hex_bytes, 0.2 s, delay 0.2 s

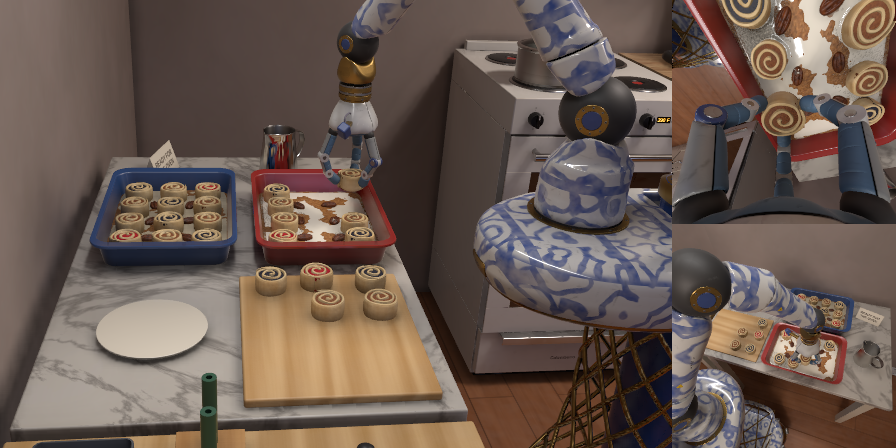R 54 529 1382, 1 100 -1, -74 1 67, 43, tips 0 -30 146, 25 14 146, -26 15 146. Base. Camera 631, 2 41 91, 100 -5 0

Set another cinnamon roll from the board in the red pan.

7F880A80F800800800B7E800800800800800800800800800800800800
